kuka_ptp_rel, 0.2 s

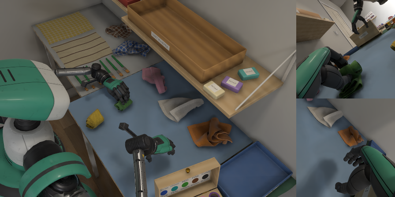R joints 70 78 -52 141 61 -77 55, 441 -208 129, 1 0 -100, 99 11 1, 60, tips 15 9 124, 21 84 125, 4 84 125, -13 85 121, -27 87 109. L joints 39 59 -40 89 150 -60 -97, 504 168 36, 13 -72 -69, -13 67 -73, 12, tips 15 -35 124, 21 -62 126, 4 -62 125, -13 -57 122, -27 -58 109. Torso joints 170. Base. Camera 79 -652 1092, 39 54 -75, 82 -57 1

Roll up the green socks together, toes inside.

R: GRIP(59.8)
L: PTP_REL {A1 1.11, A2 0.89, A3 -0.86, A4 1.06, A5 -1.69, A6 0.97, A7 1.86}
L: GRIP(0.0)
L: SET_thumb({thumb_x -0.2, thumb_y 0.9, thumb_z 0.1})
L: SET_middle({middle_x -0.2, middle_y 0.8, middle_z 0.1})
L: SET_little({little_x -0.1, little_y -1.0, little_z 0.0})
